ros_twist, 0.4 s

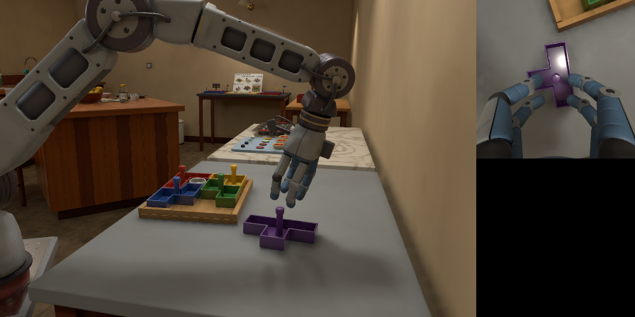R 913 -81 100, -21 19 -96, 68 73 0, 35, tips 19 -26 146, 18 26 146, -18 25 146, -18 -25 146. Camera 611 -798 360, 25 94 -23, 97 -26 0

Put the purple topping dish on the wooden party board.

twist: {linear: {x: 0.003, y: -0.001, z: -0.081}, angular: {x: 0.00, y: 0.00, z: 0.00}}
gripper: {position: 0.026}
thumb: {thumb_x: 0.000, thumb_y: 0.011, thumb_z: 0.001}
index: {index_x: 0.000, index_y: -0.012, index_z: 0.002}
middle: {middle_x: 0.000, middle_y: -0.013, middle_z: 0.001}
ring: {ring_x: 0.000, ring_y: 0.013, ring_z: 0.001}
